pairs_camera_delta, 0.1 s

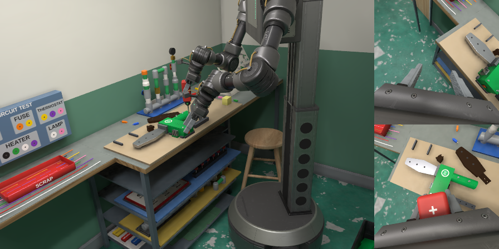R -14 -166 1707, -40 82 42, 8 -42 90, 42. L -3 9 1461, -51 79 34, -2 -41 91, 69. Base. Camera 797, -8 -91 -41

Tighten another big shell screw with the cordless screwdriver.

R: position x=+0 y=+5 z=+2 rotation rx=-0.1 ry=+0.0 rz=+0.0 grip=-10 | L: position x=+0 y=-1 z=+0 rotation rx=+0.0 ry=+0.0 rz=+0.0
